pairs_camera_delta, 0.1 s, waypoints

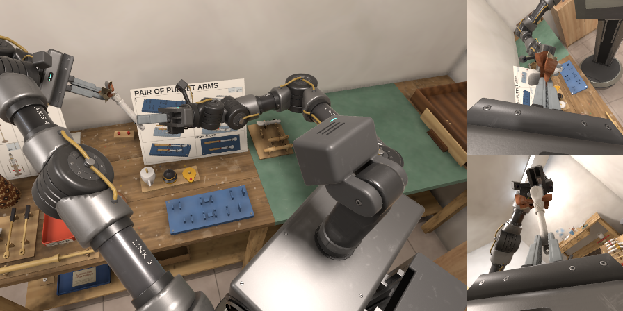R -233 -90 792, -79 15 -59, -61 -13 78, 14. L -306 -142 731, 76 20 62, -24 97 -2, 2. Base. Camera 1047, 5 -60 -80

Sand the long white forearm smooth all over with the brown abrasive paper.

R: position x=-1 y=-2 z=+2 rotation rx=+0.3 ry=-0.2 rz=-0.6 grip=-14 | L: position x=-3 y=-1 z=+10 rotation rx=-0.2 ry=+0.2 rz=-0.1 grip=-2 | base forward=+0 left=+0 turn_left=+0.0
